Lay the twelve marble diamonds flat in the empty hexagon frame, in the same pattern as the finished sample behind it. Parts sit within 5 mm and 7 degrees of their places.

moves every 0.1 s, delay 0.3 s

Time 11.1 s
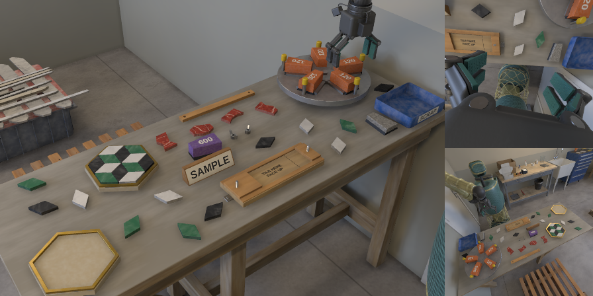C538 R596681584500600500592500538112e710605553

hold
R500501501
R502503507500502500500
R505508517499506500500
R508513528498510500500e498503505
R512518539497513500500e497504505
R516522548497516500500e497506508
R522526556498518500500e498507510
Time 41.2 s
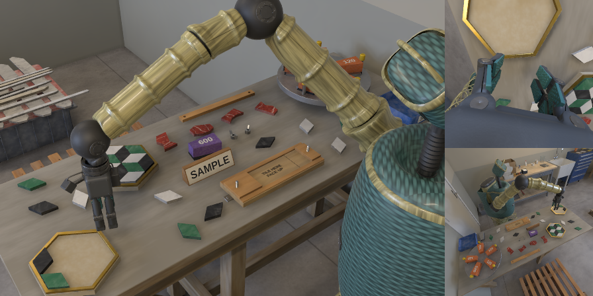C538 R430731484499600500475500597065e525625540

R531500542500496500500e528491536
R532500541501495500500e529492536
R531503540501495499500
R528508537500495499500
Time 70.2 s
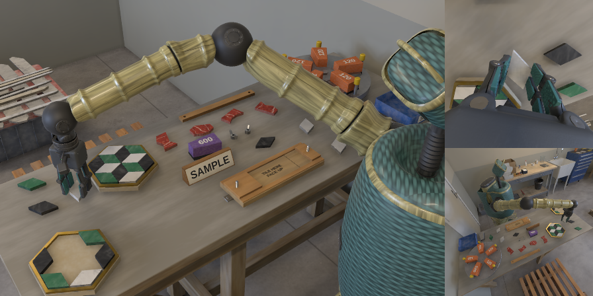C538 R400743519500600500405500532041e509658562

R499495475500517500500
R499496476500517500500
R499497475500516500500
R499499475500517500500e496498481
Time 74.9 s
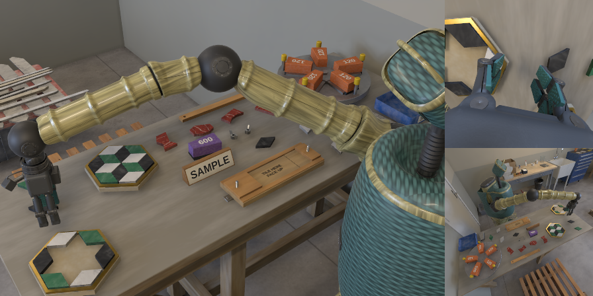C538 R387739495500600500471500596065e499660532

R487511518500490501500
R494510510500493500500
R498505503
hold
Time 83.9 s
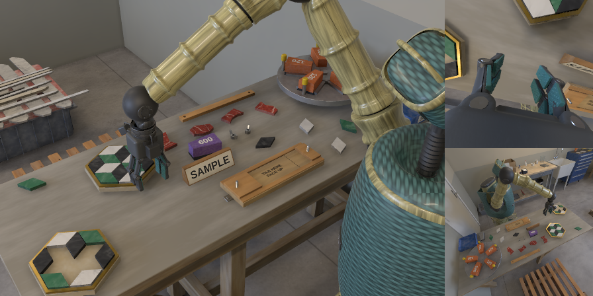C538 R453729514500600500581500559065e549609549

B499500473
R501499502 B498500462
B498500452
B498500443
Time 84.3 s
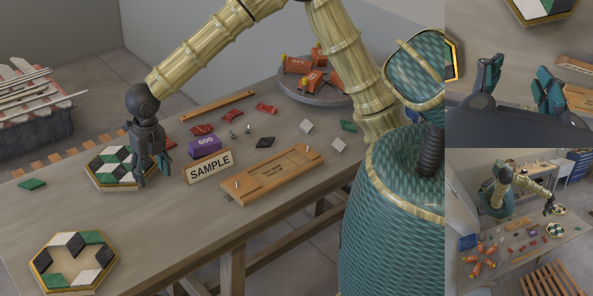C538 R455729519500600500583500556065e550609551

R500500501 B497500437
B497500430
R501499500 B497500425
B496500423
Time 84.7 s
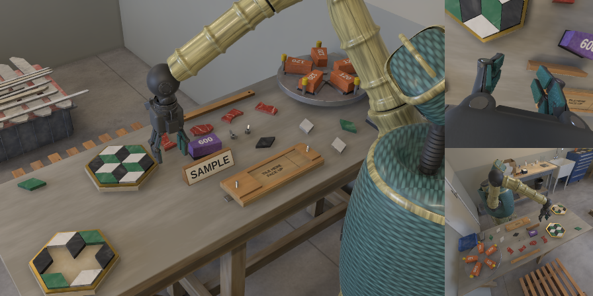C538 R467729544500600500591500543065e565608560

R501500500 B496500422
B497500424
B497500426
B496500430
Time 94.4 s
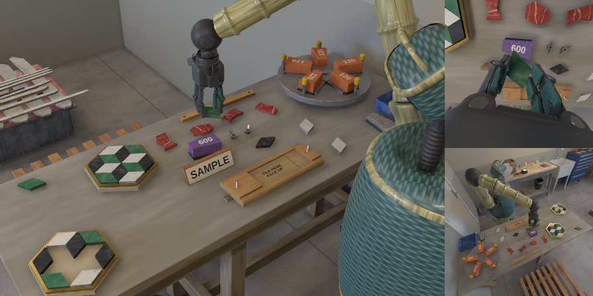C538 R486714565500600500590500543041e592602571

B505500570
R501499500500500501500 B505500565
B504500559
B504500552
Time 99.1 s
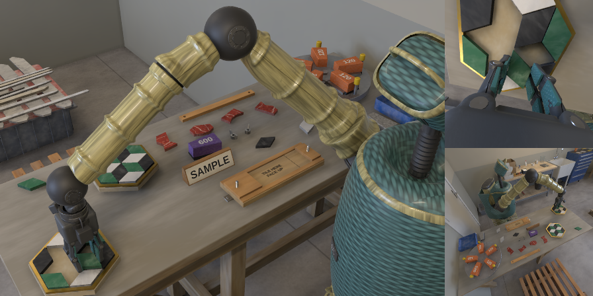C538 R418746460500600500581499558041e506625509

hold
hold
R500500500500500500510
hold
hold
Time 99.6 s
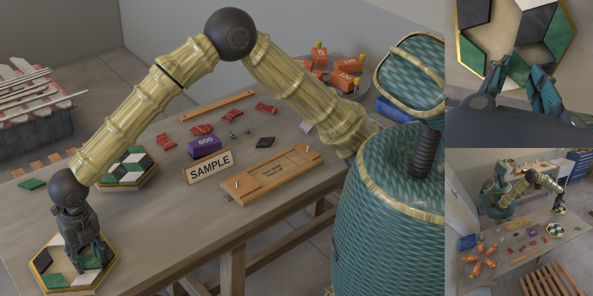C538 R418747460500600500581500558041e506625509

hold
R501495500
R501486500
R505475502500498500500
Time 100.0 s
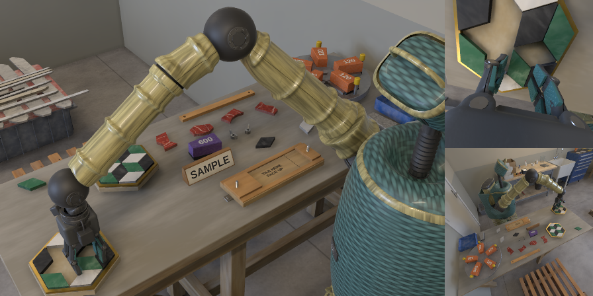C538 R418747460500600500581500558052e506625509

R511465505500494500500e517482515
R522464510500490500513e523478523
R534471516500488500500e528475528
R542482520500487500500
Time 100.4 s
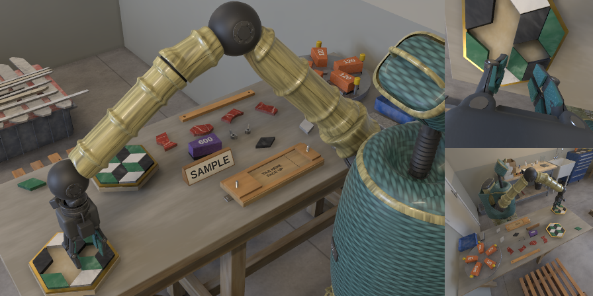C538 R420740460500600500580500560052e509622510

R546491521500486500500
R546497521500486499500
R544499521500486499500e525487532
R538500518500488499500e521491530
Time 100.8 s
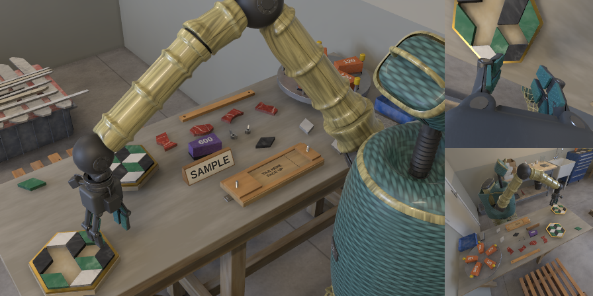C538 R435729467499600500567501574065e521612521

R530500514500490499500e516494522
R519501508500493499500e509496514
Re502499506
R501500501
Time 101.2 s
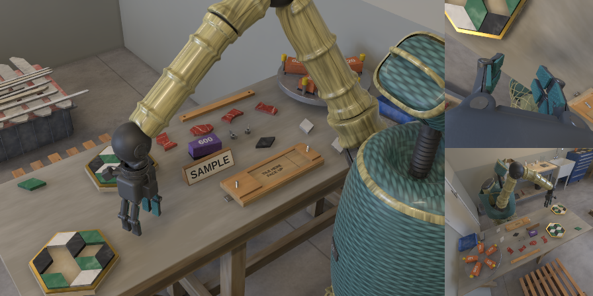C538 R453729476499600500552501586065e533605534

R500500500
hold
B500500498
B500500492
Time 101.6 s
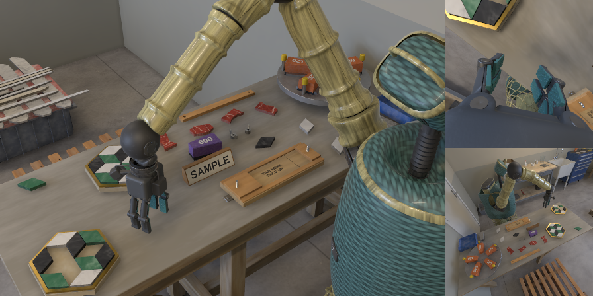C538 R457729477500600500548500588065e535604538

B499500483
B498500473
R501500501 B497500464
B497500456
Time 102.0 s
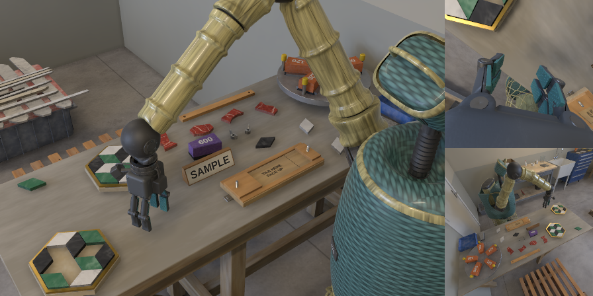C538 R457729479500600500549500587065e536604539

R500500501 B497500448
R500499501 B496500442
B496500436
R501499500 B496500431
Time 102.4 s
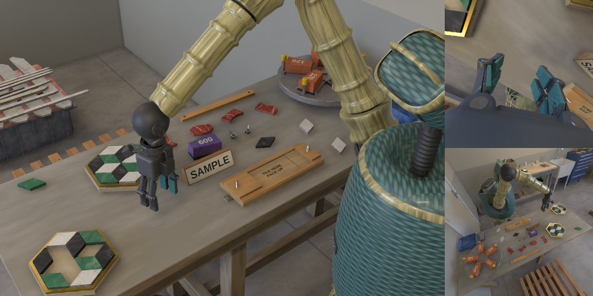C538 R462729499500600500559500580065e546604547

B495500426
B495500423
R501499500 B495500421
B494500419
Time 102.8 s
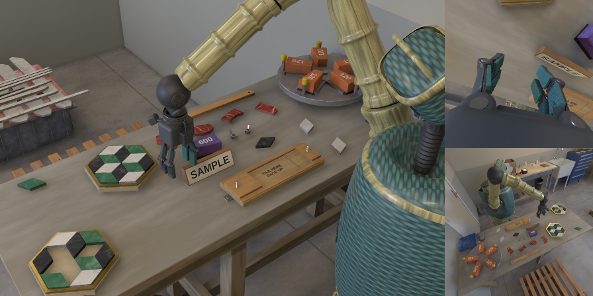C538 R474729530500600500574500567065e566604560

B494500420
B495500420
B495500422
B495500427
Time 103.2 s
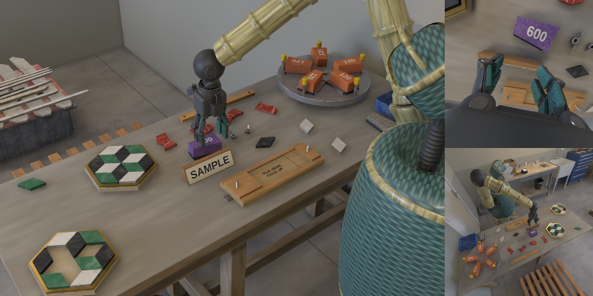C538 R497729563500600499588500547065e593604570

R500500499 B495500431
B495500435
B496500441
R499500499 B497500448
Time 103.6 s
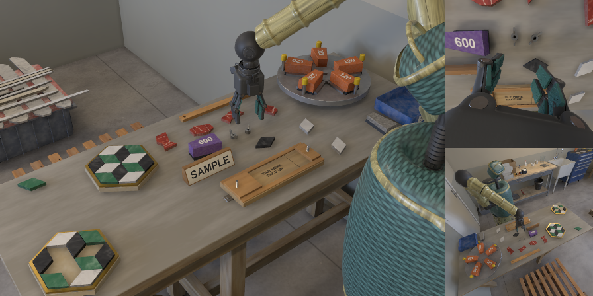C538 R526729588500600499597500525065e622604573

B497500457
B497500465
B498500473
B499500482
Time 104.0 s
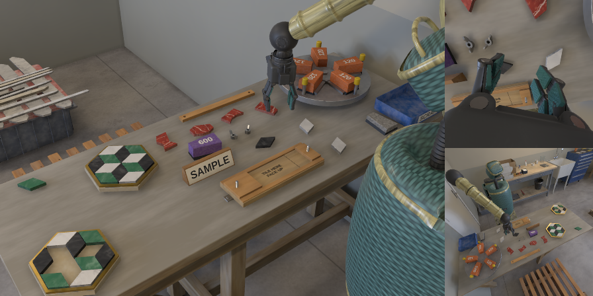C538 R551729602500600500600500508065e643604570

R498500499 B499500492
hold
hold
hold
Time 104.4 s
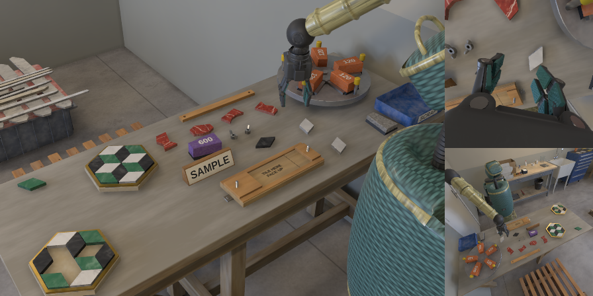C538 R562729607500600500600500501065e654604568

hold
R506503495500497500500
R513506490500494500500
R522508485500491500500
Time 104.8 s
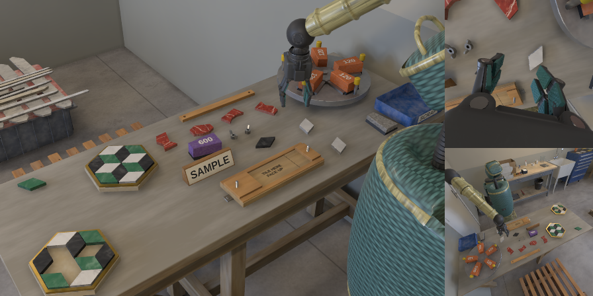C538 R562729606500600500600500501065e654604567

R530509481500490500500
R535507477500489500500e532496496
R538505474500489500500e536496494
R539504474500489500500e537496492
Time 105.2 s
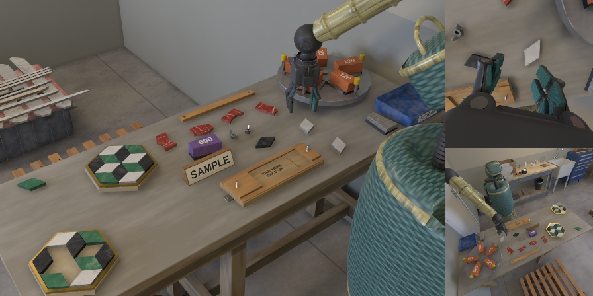C538 R569732601500600500599500512065e658603567

R539505474500489499500e535497492
R535511476500489499500e528500495
R529517480500489499500
R519520488499491499500
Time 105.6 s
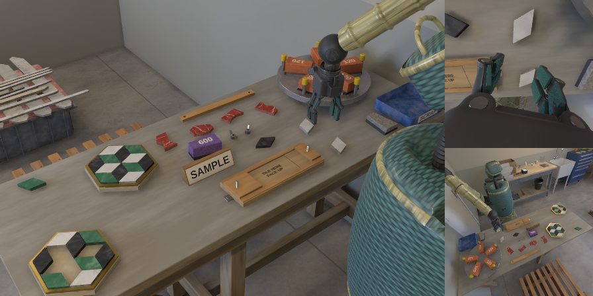C538 R588735588499600500595500530065e677601563

R509518494499493499500
R503511498
R500503499500499500500
hold
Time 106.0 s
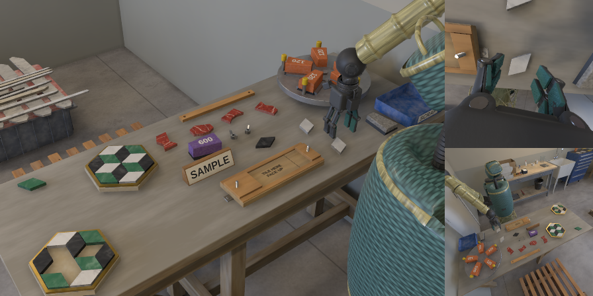C538 R596742582500600500591500542065e682602563

hold
hold
R499500500
R499505499500500500489
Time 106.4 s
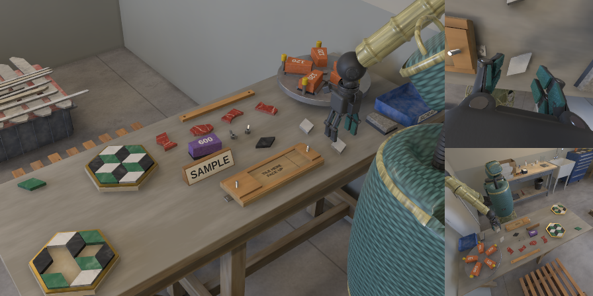C538 R597744582500600500590500544065e681602564

R500515498500499500500
R500521498e484503508
R500520499e484504508
R500515500e488502506
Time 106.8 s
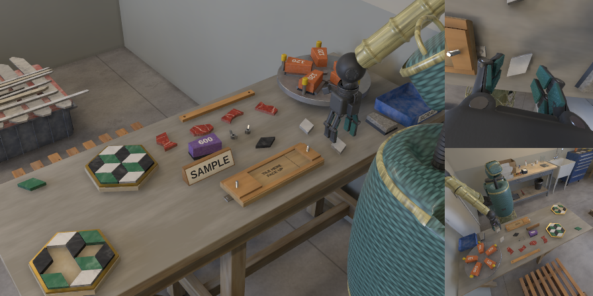C538 R597745582500600500590500544059e680602564

R501509500e492501503
R500503500e497500501
Re499500500
R499500499
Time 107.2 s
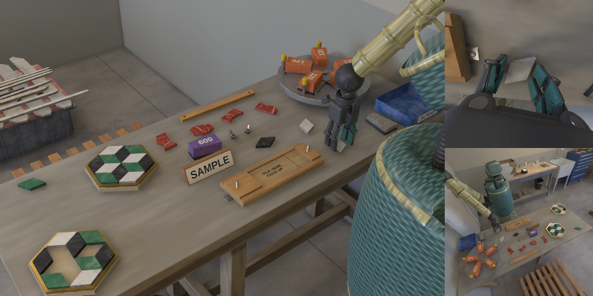C538 R597753582500600500589500545054e673604568

R499500499500500500483
hold
R501500500
hold
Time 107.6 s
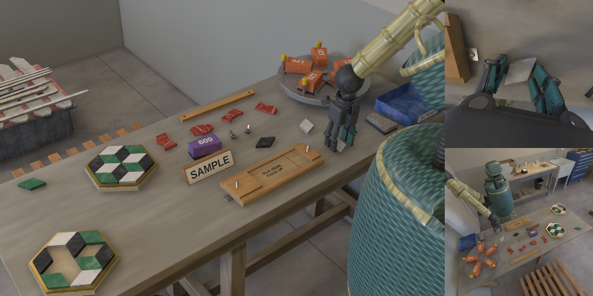C538 R597754582500600500589500545054e672604568

R500499500
R500492500
R500485500
R500488499
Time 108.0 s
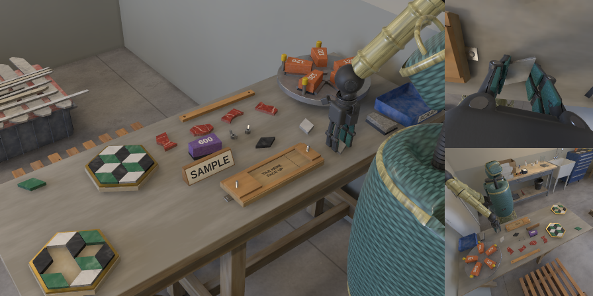C538 R597754582500600500589500545041e672604568

hold
R499500501
hold
R500498500
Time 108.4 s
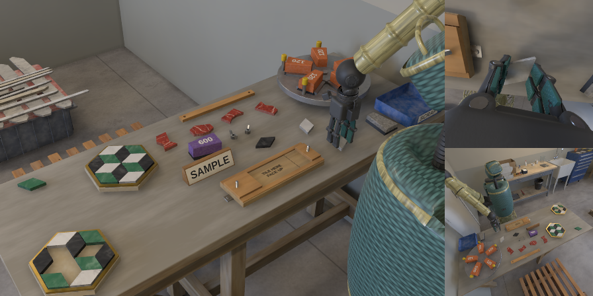C538 R597750581500600500589500545041e676603566

R500491500500497500500e511501500
R498482501500494500500e520502500
R495471505500491500500e525503500
R488464509500489500500e523505502
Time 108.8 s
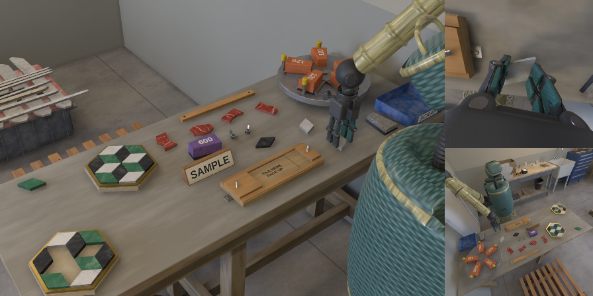C538 R597749582500600500589500545041e676603566

R479466517500488500500e512507509
R472473525500487500500e498509516
R467483531500488500500e486512522
R464491533500488500500e478514525
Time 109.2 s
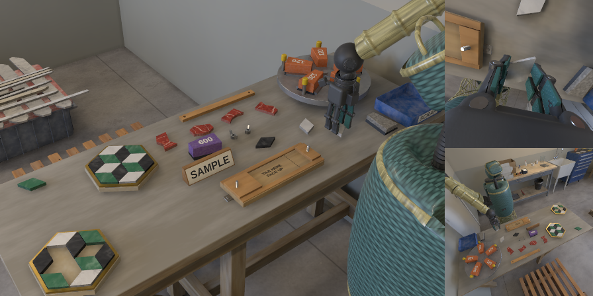C538 R593736585500600500581500558041e686604566

R463496534500488500500e474515526
R463499534500488501500e472516525
R464500532501488501500e473517523
R467501529501488501500
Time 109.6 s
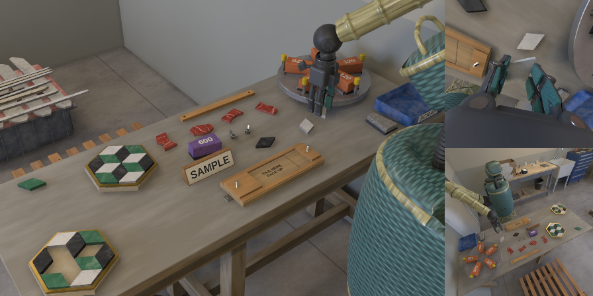C538 R579729599501600499569500572041e681609575

R473500523501490501500
R481500516501492500500
R490500508
R497500502500499501500
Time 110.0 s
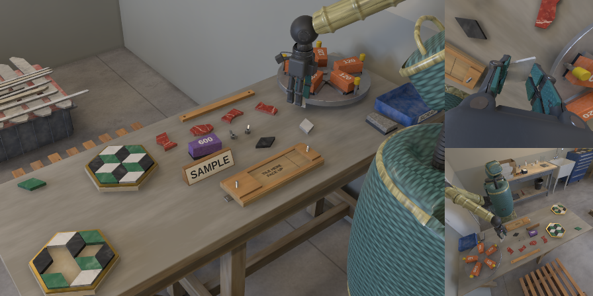C538 R564729613500600499555500584041e669617586

hold
hold
hold
B500500504
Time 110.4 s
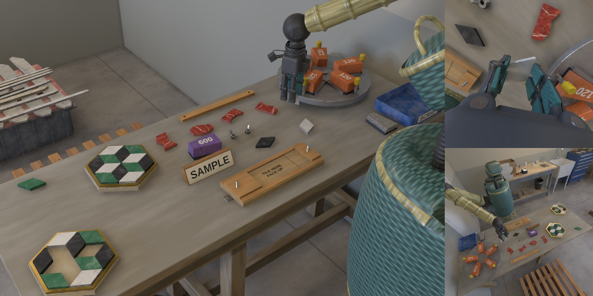C538 R561729616500600500550500586041e665619588

B501500512
B502500522
R498500500 B502500531
R498500499 B502500539
